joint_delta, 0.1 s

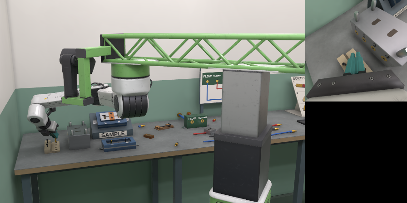R joints 40 85 -97 64 -136 90 103, 964 -222 885, 19 -68 -71, -96 -26 0, 4. Torso joints 378. Base. Camera -327 1020 1455, 47 -85 -22, -88 -48 -1

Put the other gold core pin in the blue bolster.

R528534511550522527493496 B500500500
